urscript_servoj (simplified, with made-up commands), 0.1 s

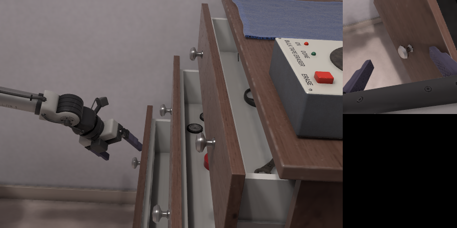R joints -71 53 116 97 -25 -39 94, 771 1 411, 61 -21 -77, 35 -80 49, 107. Torso joints 451. Camera 64 -730 1125, 68 54 -50, 64 -77 5
servoj([-1.2327, 0.9222, 2.0194, 1.6940, -0.4410, -0.6791, 1.6427])
rq_move(7)
set_torso([0.451])

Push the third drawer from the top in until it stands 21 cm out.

servoj([-1.2494, 0.9310, 2.0256, 1.7126, -0.4413, -0.6876, 1.6370])
rq_move(0)
